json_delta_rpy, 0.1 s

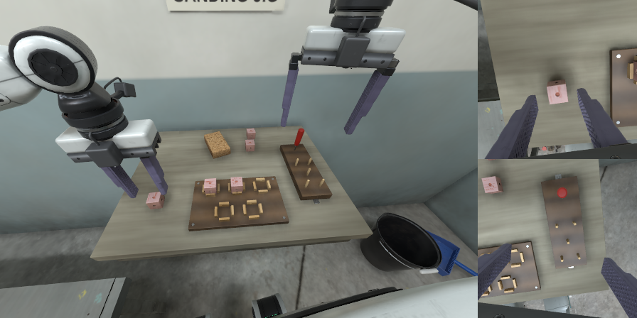R 419 -251 180, 0 0 -100, -42 -91 0, 128. L 405 143 64, 0 0 -100, -8 -100 0, 57. Base. Head -12 44. Camera 150 -17 369, 70 -15 -69, -21 -98 0

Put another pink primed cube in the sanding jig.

{"left": {"position": {"x": -0.1, "y": 0.2, "z": -10.0}, "grip": 0.39}}
